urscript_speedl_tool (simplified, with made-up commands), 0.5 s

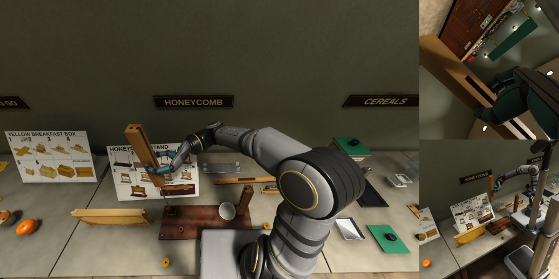R -167 347 258, -100 2 0, 0 -1 -100, 24, tips 13 21 104, 21 57 105, 5 58 106. Base. Head 0 45. Camera 784, 0 71 71, 100 0 0

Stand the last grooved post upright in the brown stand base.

speedl(in_tool([0.006, 0.002, 0.000, -0.01, 0.00, -0.01]), a=5)
rq_move(226)
set_thumb([0.000, -0.004, 0.002])
set_index([0.000, 0.000, 0.000])
set_middle([0.000, 0.000, 0.000])
set_base([0.000, 0.000, 0.000])
set_head([0.00, 0.00])
